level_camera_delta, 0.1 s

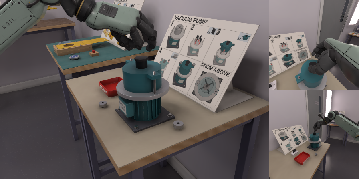R 2 162 634, 36 82 44, 89 -16 -43, 46, tips 19 24 149, 31 89 150, 8 89 150, -13 49 80. Base. Camera 405, -3 44 90, 100 6 0

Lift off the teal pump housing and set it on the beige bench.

R503504498509515505501t500500500i500500500m500500500r500500500 B500500500
